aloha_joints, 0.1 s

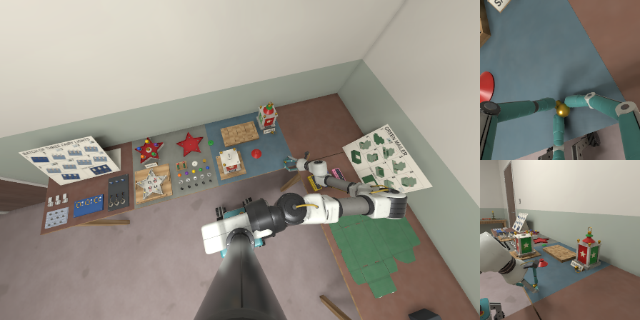R joints 87 105 -145 109 -15 7 -112, 344 -465 17, 53 30 -79, -69 -39 -61, 15, tips 0 -13 198, 14 6 199, -13 5 199. Torso joints 424. Base. Camera 33 -28 1143, 35 -9 -93, -28 -96 -1
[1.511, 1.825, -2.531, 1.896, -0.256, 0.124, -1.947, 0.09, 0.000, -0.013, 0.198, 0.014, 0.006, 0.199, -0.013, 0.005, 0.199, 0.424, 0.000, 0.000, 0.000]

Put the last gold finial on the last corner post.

[1.408, 1.831, -2.420, 1.915, -0.284, 0.136, -1.900, 0.01, 0.000, -0.011, 0.198, 0.006, 0.004, 0.197, -0.005, 0.003, 0.197, 0.424, 0.000, 0.000, 0.000]
